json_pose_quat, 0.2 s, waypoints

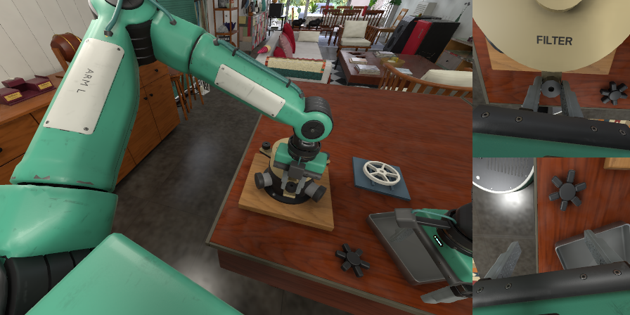R 414 -218 143, 0 1 -100, 92 39 0, 100. L 487 54 161, 0 0 -100, 5 -100 0, 28. Base. Camera 129 38 557, 66 34 -67, 46 -89 0
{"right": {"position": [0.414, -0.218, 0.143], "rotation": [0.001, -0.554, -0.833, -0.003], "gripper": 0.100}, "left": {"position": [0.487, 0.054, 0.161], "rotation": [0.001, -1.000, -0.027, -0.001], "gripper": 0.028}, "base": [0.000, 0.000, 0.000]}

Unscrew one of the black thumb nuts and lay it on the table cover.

{"left": {"position": [0.486, 0.054, 0.160], "rotation": [0.000, -0.965, -0.264, -0.001], "gripper": 0.000}}
